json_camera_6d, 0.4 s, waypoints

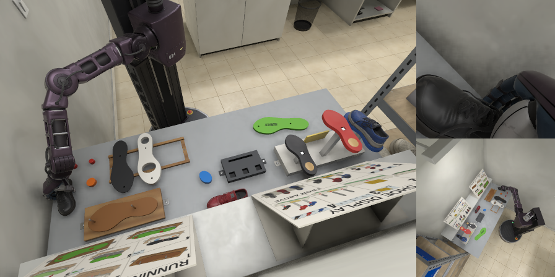R -566 218 856, 4 54 84, -93 33 -17, 60, tips 13 3 105, 17 75 105, 3 76 105, -11 76 102, -23 77 91. Base. Camera 1640, -4 -54 -84
{"arm": {"position": [-0.566, 0.218, 0.856], "rotation": [0.364, 0.775, -0.517, -0.930, 0.327, -0.166], "gripper": 0.060, "thumb": [0.013, 0.003, 0.105], "index": [0.017, 0.075, 0.105], "middle": [0.003, 0.076, 0.105], "ring": [-0.011, 0.076, 0.102], "little": [-0.023, 0.077, 0.091]}, "base": [0.000, 0.000, 0.000]}

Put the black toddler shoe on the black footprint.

{"arm": {"position": [-0.566, 0.217, 0.855], "rotation": [0.364, 0.776, -0.515, -0.931, 0.325, -0.167], "gripper": 0.048, "thumb": [0.013, 0.009, 0.105], "index": [0.018, 0.067, 0.105], "middle": [0.003, 0.067, 0.105], "ring": [-0.011, 0.067, 0.102], "little": [-0.023, 0.069, 0.092]}, "base": [0.000, 0.000, 0.000]}
